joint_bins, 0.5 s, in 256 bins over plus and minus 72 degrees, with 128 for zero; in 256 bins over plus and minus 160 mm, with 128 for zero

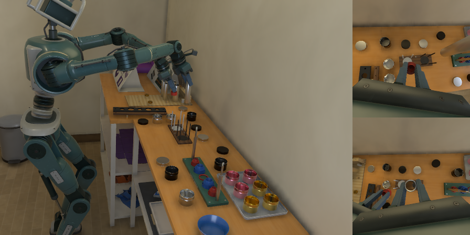R joints 110 22 -104 65 -85 65 -152, 668 -120 326, 49 12 -87, 26 -96 1, 27. L joints 105 8 -107 69 86 -61 50, 628 -8 249, 49 -12 -86, -26 -97 -1, 20. Torso joints 438. Base. Camera 180 -1588 830, 26 87 -41, 96 -25 9

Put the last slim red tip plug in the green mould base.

128 128 128 128 128 128 128 1 128 128 128 128 128 128 128 1 128 142 105 121
